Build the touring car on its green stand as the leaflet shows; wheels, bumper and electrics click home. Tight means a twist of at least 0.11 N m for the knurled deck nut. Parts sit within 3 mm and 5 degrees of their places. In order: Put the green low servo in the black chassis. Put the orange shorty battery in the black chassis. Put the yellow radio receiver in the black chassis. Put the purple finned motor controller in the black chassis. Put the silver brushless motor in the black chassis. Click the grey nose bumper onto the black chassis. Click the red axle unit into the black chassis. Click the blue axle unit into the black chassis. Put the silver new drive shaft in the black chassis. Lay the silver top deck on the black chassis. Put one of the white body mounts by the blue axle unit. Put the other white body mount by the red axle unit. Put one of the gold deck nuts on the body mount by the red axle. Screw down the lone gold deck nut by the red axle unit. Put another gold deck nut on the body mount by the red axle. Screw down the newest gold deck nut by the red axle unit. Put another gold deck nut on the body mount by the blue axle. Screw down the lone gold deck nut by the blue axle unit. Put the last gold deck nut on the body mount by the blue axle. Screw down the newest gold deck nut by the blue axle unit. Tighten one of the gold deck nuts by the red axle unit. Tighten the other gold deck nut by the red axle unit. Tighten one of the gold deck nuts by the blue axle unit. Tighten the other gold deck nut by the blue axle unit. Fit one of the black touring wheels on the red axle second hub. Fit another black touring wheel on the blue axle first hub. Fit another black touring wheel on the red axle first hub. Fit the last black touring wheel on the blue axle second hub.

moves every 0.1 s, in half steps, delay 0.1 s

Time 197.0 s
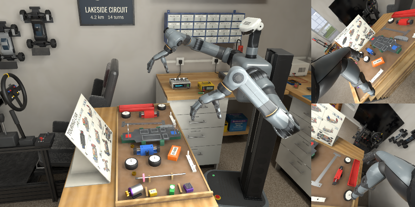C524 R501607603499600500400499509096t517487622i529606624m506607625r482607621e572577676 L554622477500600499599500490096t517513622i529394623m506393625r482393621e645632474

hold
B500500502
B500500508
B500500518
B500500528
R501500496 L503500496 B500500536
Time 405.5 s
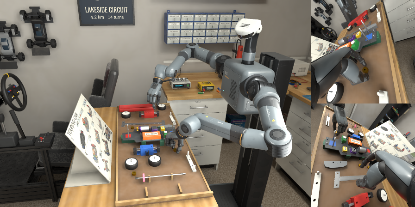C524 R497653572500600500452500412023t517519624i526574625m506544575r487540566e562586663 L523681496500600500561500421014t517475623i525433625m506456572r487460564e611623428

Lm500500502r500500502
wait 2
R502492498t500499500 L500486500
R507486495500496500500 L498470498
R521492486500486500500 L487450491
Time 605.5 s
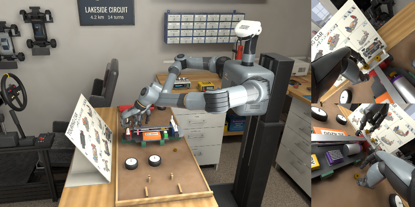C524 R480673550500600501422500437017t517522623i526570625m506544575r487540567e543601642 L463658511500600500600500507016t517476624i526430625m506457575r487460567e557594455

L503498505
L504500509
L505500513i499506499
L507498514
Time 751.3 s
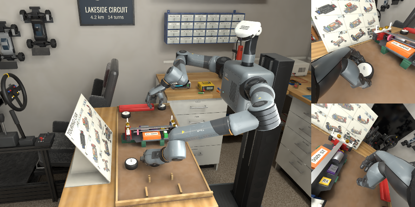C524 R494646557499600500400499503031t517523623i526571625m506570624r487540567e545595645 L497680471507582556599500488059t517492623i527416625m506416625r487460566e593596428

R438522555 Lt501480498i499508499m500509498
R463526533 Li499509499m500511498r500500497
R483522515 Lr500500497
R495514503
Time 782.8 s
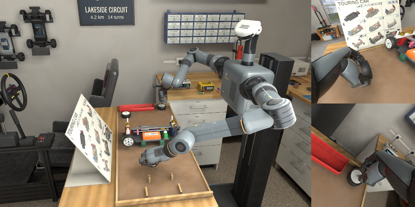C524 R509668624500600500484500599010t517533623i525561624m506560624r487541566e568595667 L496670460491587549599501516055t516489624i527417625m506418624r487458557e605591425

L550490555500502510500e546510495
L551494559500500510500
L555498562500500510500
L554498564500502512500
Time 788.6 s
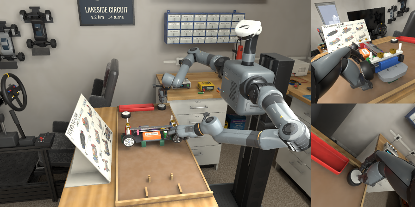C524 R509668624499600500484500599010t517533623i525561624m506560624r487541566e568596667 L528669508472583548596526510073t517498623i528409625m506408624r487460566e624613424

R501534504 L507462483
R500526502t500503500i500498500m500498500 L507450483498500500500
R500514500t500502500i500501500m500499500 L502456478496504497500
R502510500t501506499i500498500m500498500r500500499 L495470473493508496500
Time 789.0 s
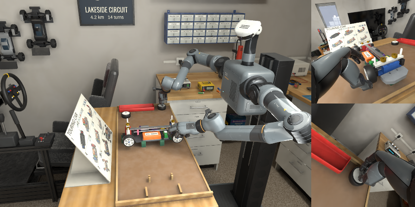C524 R508674625499600500484500599010t516534623i525560624m506560624r487541566e567598667 L529662504472584547596526510073t517498623i528409625m506408624r487460566e626602423

Rt501509497i500496499m500496498r500500497 L488472469493510496500e487398516
Rt501510497 L488472477495512497500e474384527
Ri500496499r500500497 L492478480493512494500e473396531
Rr500500497 L491484474491510494500
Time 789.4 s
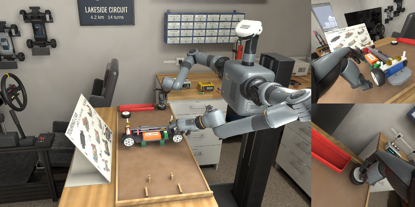C524 R509674624499600500484500599001t516539622i524557624m506556623r487541564e567598667 L528656498478586545597524502073t517498623i528409625m506408624r487460566e623581426

Rm500499500 L490488467491510496500
Rr500500497 L492490468493510496500
Rr500500497 L492490470493510494500
L491490472491510496500
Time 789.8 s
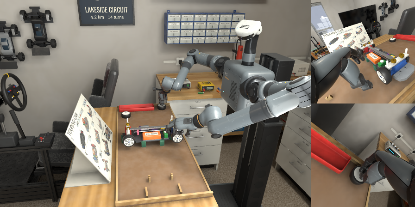C524 R509674625499600500485500599000t516540622i524557624m506555622r487541561e567598667 L527653491484590540598521493073t517498623i528409625m506408624r487460566e623574429

Rr500501497 L491490474491512496500
L491490472493510496500
L488488459489514496500
Ri500498499r500501499 L481484425478526496500
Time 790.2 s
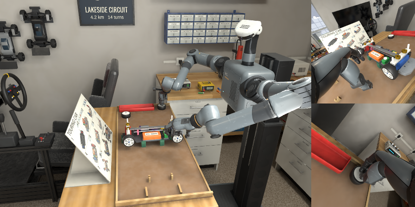C524 R508674625499600500485500599000t516540622i524557624m506555622r487541557e567598667 L525651485490593536597517484073t517498623i528409625m506408624r487460566e625574429

L474480397469538494500
L472484386464542495500
L473492391466538497500
L477502403469534500500
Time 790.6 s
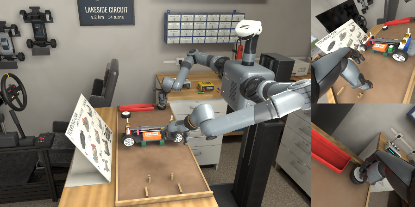C524 R509674625499600500485500599000t516541622i524557623m506555622r486542557e567598667 L521648464500598517591508458073t517498623i528409625m506408624r487460566e623576428

L482508427477526502500
L490516457485516501500
L495518483
hold
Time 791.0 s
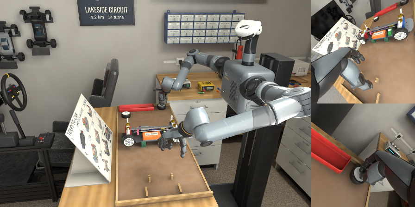C524 R509674625499600500485500599000t516541622i524557623m506555622r486542557e567598667 L517650447501600501580500440073t517498623i528409625m506408624r487460566e619582426

L498504500498500500500
hold
hold
hold
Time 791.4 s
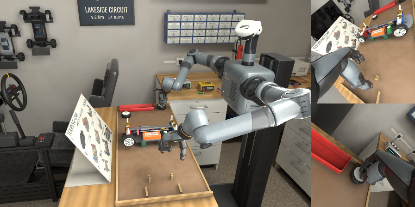C524 R509674625499600500485500599000t516541622i524557623m506555622r486542557e567598667 L517652446501600499580499440073t517498623i528409625m506408624r487460566e618583425

hold
L499498504
L497498505
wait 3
R499506496
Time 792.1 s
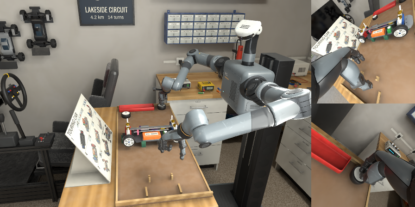C524 R509674625499600500485500599000t516541622i524557623m506555622r486542557e567598667 L517651447501600499580499440073t517498623i528409625m506408624r487460566e618583425

R496506489
R493504476
R489504465t502504499
R488506459i500497499
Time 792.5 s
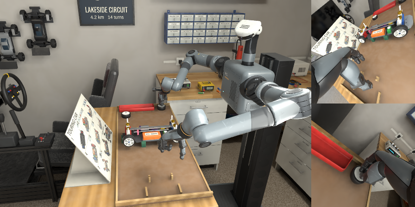C524 R508674621499600500485500599000t516542621i524557623m506555622r486542557e565599666 L517651447501600499580499440073t517498623i528409625m506408624r487460566e618583425

R488506457
R488506459t501503499 L500500500
R488506459
R488506459
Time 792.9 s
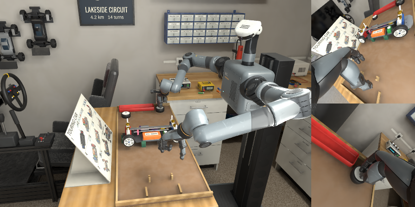C524 R505674613499600500485500599000t517542622i524557623m506555622r486542557e559603661 L517651447501600499580499440073t517498623i528409625m506408624r487460566e618583425

R488506459
R488506459e471510470
R488506459e471506470
R488506459
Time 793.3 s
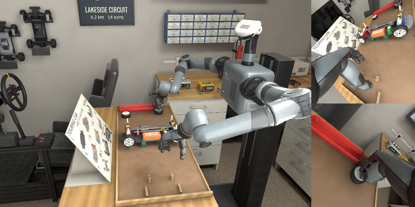C524 R502674604499600500485500599000t516542622i524557623m506555622r486542557e553605655 L517651447501600499580499440073t517498623i528409625m506408624r487460566e618583425

R488506459
R488506459i500496499
R489506461i500497499e476502467
R493506474e484494478
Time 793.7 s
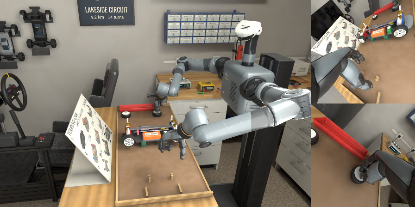C524 R500674596499600500485500599000t516542621i524557623m506555622r486542557e548607649 L517651447501600499580499440073t517498623i528409625m506408624r487460566e618583426

Ri500496499
Ri500497499
hold
R500500502500500500500
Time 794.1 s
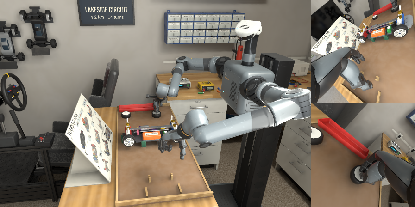C524 R499674594499600500485500599000t516542622i524557623m506554622r486542557e546606646 L517651447501600499580499440073t517498623i528409625m506408624r487460566e618583425

Ri500496499
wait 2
Ri500497499
Rt501501500i500499500
Rt500499500i500501500
Rm500501500
Rt500499500i500501500m500502500
Ri500501500
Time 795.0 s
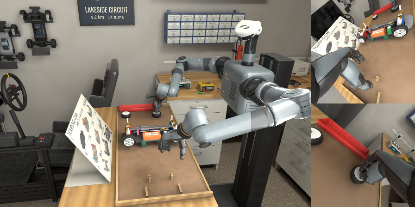C524 R499674594499600500485500599000t516541622i525558623m506555622r486542557e546606646 L517651447501600499580499440073t517498623i528409625m506408624r487460566e618583425

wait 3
R500502500
hold
Rt500499500
R498502502
hold
R500502500i500501500
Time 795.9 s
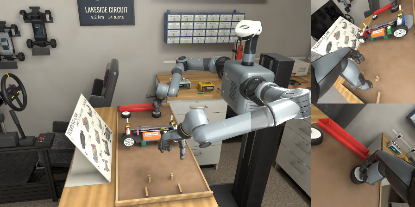C524 R499674594499600500485500599001t516540622i525558623m506556622r486542557e546606646 L517651447501600499580499440073t517498623i528409625m506408624r487460566e618583425

R500500500
R500490500e498486500
R500480500e498478500
R502470500t500497501m500501501r500499503e496466499
R502470500500496502500t500495501i500500501m500503501r500498506e497456504
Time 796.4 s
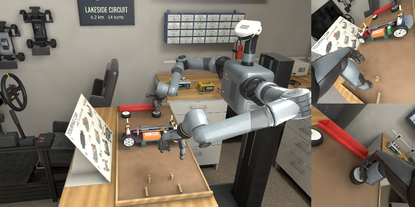C524 R499672594499600500485500599001t516540622i525559623m506556622r486542557e546604646 L517651447501600499580499440073t517498623i528409625m506408624r487460566e618583425

R502478500498488508500t500495502i500501501m500503502r500498507e507462514
R502488502495480515500t500492501i500505501m500507501r500499506e518474524
R505498507493470523500t500488501i501510501m500511501r500500504
R504500509490460529500t501484500i501515500m500516500r500500503
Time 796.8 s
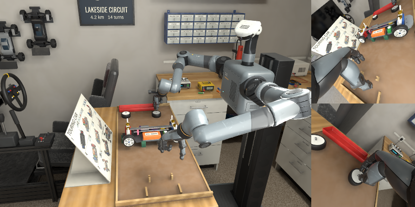C524 R499667594493600498476500597009t516534623i525561624m506560624r487540564e547596649 L517651447501600499580499440073t517498623i528409625m506408624r487460566e618583425

R504502509485452534500t501481500i502517500m500518500
R504504509481450535500t500481500i502518500m500518500
R506506509477450532500t500481500i502518500m500518500
R504506509476452530500t500485500i501514500m500514500
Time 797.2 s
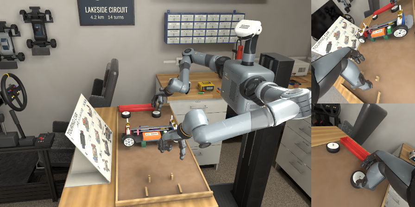C524 R499667595473595482446500584049t517514624i527580625m506580624r487540566e560595662 L517651447501600499580499440073t517498623i528409625m506408624r487460566e618583425

R502506509476458526500
R503508507480466518500
R501510506485476511500
R499510504491486506500
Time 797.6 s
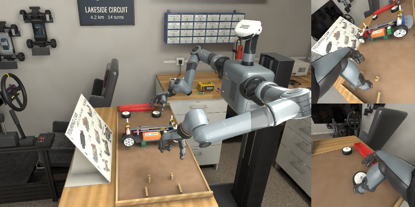C524 R500668596466585459423500563077t517500624i528593625m506594624r487540566e576593672 L517651447501600499580499440073t517498623i528409625m506408624r487460566e618583425

hold
hold
hold
hold
R500520500500500502500
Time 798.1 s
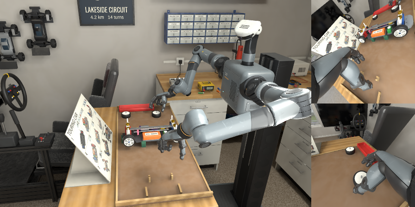C524 R500670596467582453419501558078t517499624i528593625m506594624r487540566e579592673 L517651447501600499580499440073t517498623i528409625m506408624r487460566e618583425

R498540500
R498544500500500502500e480524490
R498534500
R500520500
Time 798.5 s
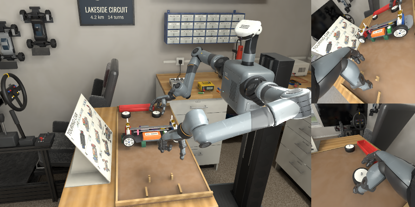C524 R500676595466581453419500558078t517499624i528593625m506594624r487540566e576596672 L517651447501600499580499440073t517498623i528409625m506408624r487460566e618583425

hold
hold
Rt500503500i500497500m500497500
Rt500509500i499492500m500491500
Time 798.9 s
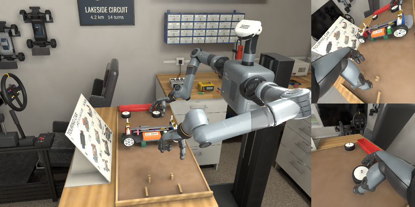C524 R500678595466581453419499558078t517499624i528593625m506594624r487540566e575597672 L517651447501600499580499440073t517498623i528409625m506408624r487460566e618583425

Rt500512500i499488500m500488500
Rt500512500i499489500m500488500
Rt500502500i500499500m500499500
Rt500508500i500498500m500499500r500500498
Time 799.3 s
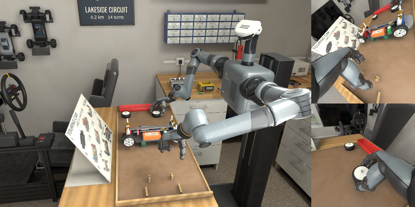C524 R500678595466581453419499558060t517508624i527584625m506585624r487540566e575597672 L517651447501600499580499440073t517498623i528409625m506408624r487460566e618583425

Rt501516499i500494500m500496500r500500497
Rt501518499i499492500m500494500
Rt501519498i499489499m500491499r500500497
Ri499488499m500490499r500500497
hold
Rt502518498r500500497
hold
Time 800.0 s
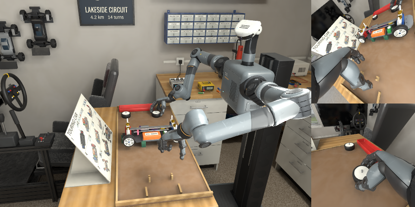C524 R500678596466581453419499558057t516511624i527584625m506584624r487540561e575597672 L517651447501600499580499440073t517498623i528409625m506408624r487460566e618583425

R500498500
R500490500r500501498
R498478498502500498500
R491472494509494494500
R486472491519488487500r500501499
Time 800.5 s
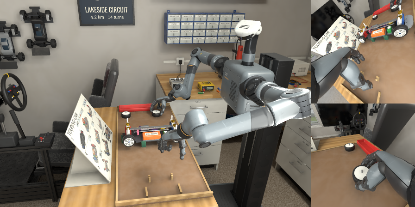C524 R499676595467582454419500558057t517510624i527584625m506584625r487541558e576595672 L517651447501600499580499440073t517498623i528409625m506408624r487460566e618583425

R476476487531482480500
R471480484542478476500
R466484479550474475500r500501499
R466488477554470474500e425480448
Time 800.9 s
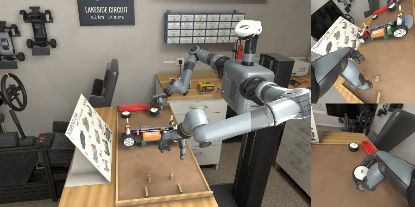C524 R495672594482593469412499548057t517510624i527584625m506584625r487542557e570592668 L517651447501600499580499440073t517498623i528409625m506408624r487460566e618583425

R466492477556470477500
R466494477557470481500
R468498477557472483500
R468500477558472487500
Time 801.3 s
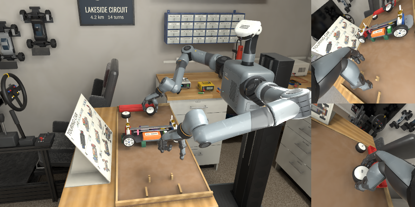C524 R489670590501600508404499527057t517510624i527584625m506584625r486543557e553590655 L517651447501600499580499440073t517498623i528409625m506408624r487460566e618583425

R470502478559470491500e442494415
R470504476560470494500
R472508476560472498500
R474512478555472501500
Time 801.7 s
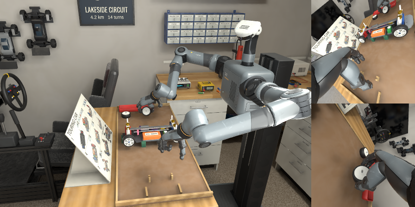C524 R482671587502586550400499505057t517510624i527584625m506584625r486543557e541589637 L517651447501600499580498440073t517498623i528409625m506408624r487460566e618583425

R477516483549474502500
R482518488540480504500
R489522492524488503500e488512457
R495520495512492502500e494512478
